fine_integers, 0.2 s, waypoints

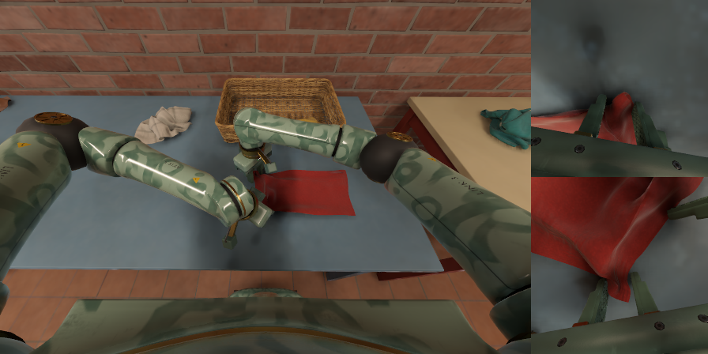R 496 35 12, 0 0 -100, -75 67 0, 32. L 375 17 15, 33 -24 -91, 59 80 0, 37. Base. Head 0 56. Camera 163 0 497, 56 0 -83, 0 -100 0
49649,3485,1206,12850,-28649,44,3225,37484,1703,1501,8562,26036,-1810,3723,0,0,0,14,9775

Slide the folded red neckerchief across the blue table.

49667,3532,956,12842,-28622,25,4257,37624,1686,1258,8559,26030,-1814,3636,4,1,-2,17,9773
